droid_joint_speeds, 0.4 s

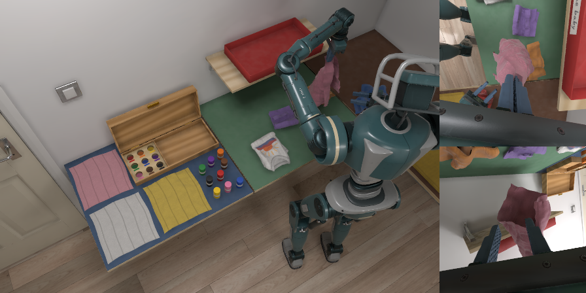R joints 36 69 -71 121 25 5 30, 420 -122 233, 53 81 -24, -84 55 -1, 41. L joints 110 18 -86 79 107 -104 -25, 477 52 460, 0 1 -100, 100 2 0, 2. Torso joints 462. Base. Camera -598 735 1570, 53 -10 -84, -17 -99 2

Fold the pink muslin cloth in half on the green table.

[-0.37, -0.08, 0.40, 0.07, 0.03, -0.15, -0.12, 0.54, 0.00, 0.00, -0.01, -0.01, 0.00, 0.00, 0.12, 1.00, 0.000, 0.000, 0.000, 0.000]
